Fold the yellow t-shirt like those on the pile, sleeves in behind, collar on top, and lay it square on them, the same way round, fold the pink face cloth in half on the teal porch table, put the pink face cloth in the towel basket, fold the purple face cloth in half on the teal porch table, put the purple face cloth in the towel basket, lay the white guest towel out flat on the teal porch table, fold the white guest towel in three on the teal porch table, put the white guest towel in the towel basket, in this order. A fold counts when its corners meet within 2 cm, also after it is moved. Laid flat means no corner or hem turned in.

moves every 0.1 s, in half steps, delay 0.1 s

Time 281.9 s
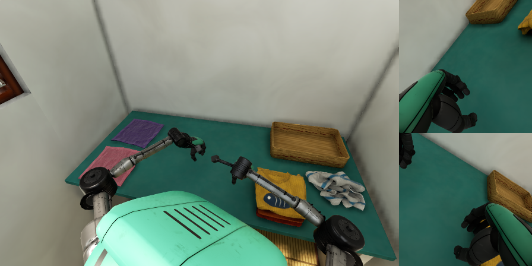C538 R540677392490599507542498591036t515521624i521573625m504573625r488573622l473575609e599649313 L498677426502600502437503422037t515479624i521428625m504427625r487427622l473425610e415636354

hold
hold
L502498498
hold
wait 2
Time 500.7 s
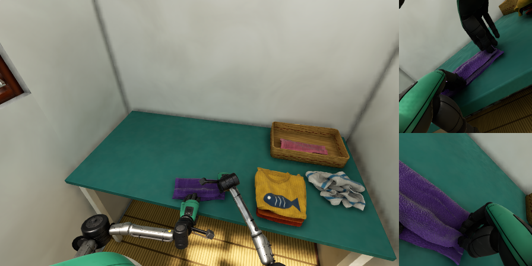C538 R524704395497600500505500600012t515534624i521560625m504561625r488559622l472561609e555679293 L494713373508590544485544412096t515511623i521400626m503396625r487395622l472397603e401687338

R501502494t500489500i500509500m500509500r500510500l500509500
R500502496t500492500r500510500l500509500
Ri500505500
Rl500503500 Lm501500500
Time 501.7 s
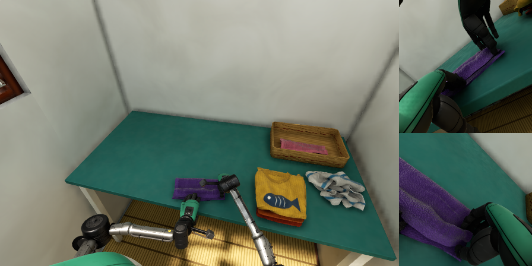C538 R524704393497600500505500600033t515523624i521571625m504571625r487572622l472573609e555679293 L494713373508590543485544411096t515511623i521401626m504396625r487395622l472397603e401687338

R498486498 L497488490
R500482498 L493482485
R500478498t500497500i500502500m500502500r500502500l500502500 L491476483
R500478496502500500500t500492500i500507500m500507500r500507500l500507500 L487474487498504500500i500494499
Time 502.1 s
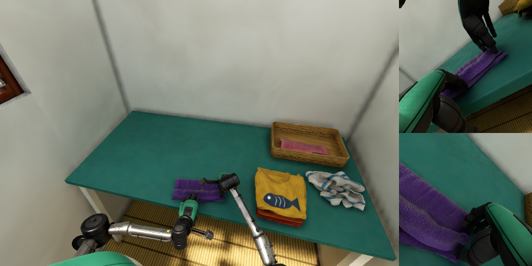C538 R524700393497600500505500600040t514520624i521575625m504575625r487575622l472577609e556678293 L493709370507590542485543411093t515511623i521410628m504396625r487395622l472397603e401686339

R499480494504500500500t501490500i500509500m500510500r500510500l501507500 L485478489496508502500i500488498
R499486492504502500500 L478484494496512502500i500488497
R499490490506502499500l500504500 L474486502496512502500i500493498
R497494488506500499500t500498500 L469492505496512502500
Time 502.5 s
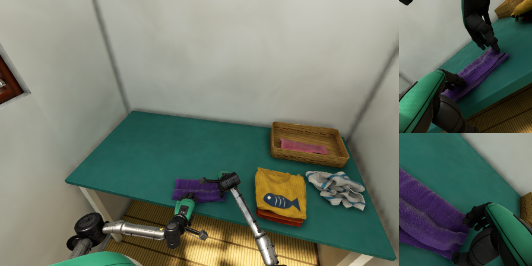C538 R524697392497600504506496600059t515510624i521584625m504584625r487584622l473585609e557678292 L488705369510592539478540411096t515511623i521397625m504396625r487395622l472397603e394684338

R497496488504500500500 L469494507496512502500e452486496
R499496488504502500500 L469494507496510502500
R499498488504500500500 L469494507496508502500
R497498488504500500500 L469494507496508500500
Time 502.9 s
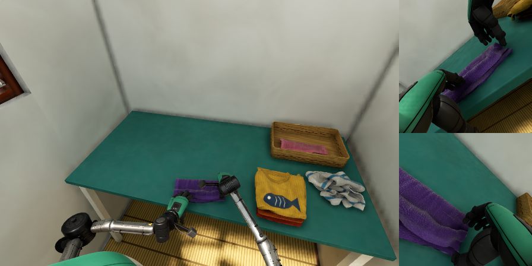C538 R524696389497600508506493600060t515509624i521584625m504585625r487585622l472587610e560679289 L482704370511593535470537412096t515511623i521396625m504396625r487395622l472397603e384682337

R497498488 L469494507498508500500
R497496488504500498500 L469496507498506502500
R499496488 L469496509498506502500
R499498488502500500500 L471496509498506500500
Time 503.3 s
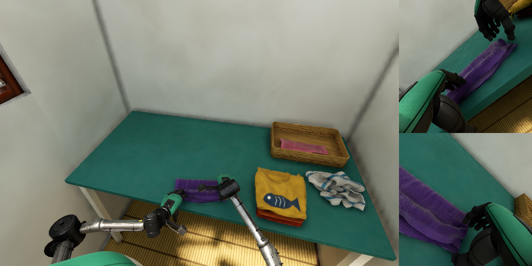C538 R523695387497599510506490599060t515509624i521584625m504585625r487585622l472587610e562680287 L475703372513594533465535413096t515511623i521396625m504396625r487395622l472397603e375680334

R499498488502502500500 L471496507498506500500
R497498488504500500500 L469496507496506502500
R499496488504500500500 L469496507498508502500
R499498488 L473496508498506500500
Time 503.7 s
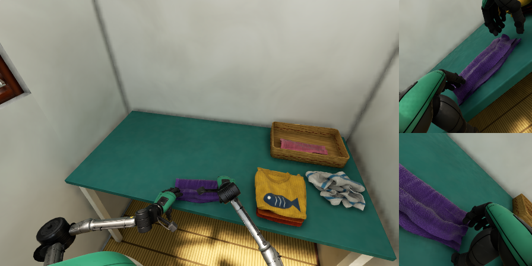C538 R523695384497599513506487599060t515509624i521584625m504585625r487585622l472587610e563681285 L469702373514594531461533414096t515511623i521396625m504396625r487395622l472397603e368678330

R499498490 L479496506498504500500e475484488
R499498494502500500500 L484498505
R500498496 L488498505500502500500
L494500501
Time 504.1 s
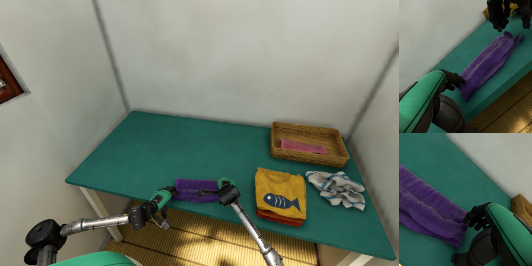C538 R523695383497599514507486599060t515509624i521584625m504585625r487585622l472587610e564681284 L465702374515594529459533415096t515511623i521396625m504396625r487395622l472397603e363676328

hold
hold
R500500498498498500500t500495500i500506500m500505500r500506500l501502500 Lt501502500i500498500m500498500r500498500l500499499
R501500494496498500500t500489500i500512500m500511500r500511500l500507498 L502500502
R503500492494496497500t500485500i500516500m500515500r500515500l500512495 L504502502t500501500
